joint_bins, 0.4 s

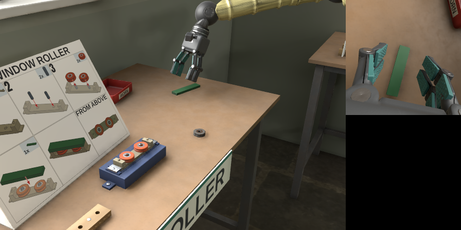R joints 105 58 66 94 116 56 -41, 820 -315 68, 18 44 -88, 92 -38 0, 69. Torso joints 605. Camera 339 822 523, 37 -81 -45, -91 -42 1

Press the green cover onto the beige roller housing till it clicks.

123 128 126 128 126 121 128 103 128
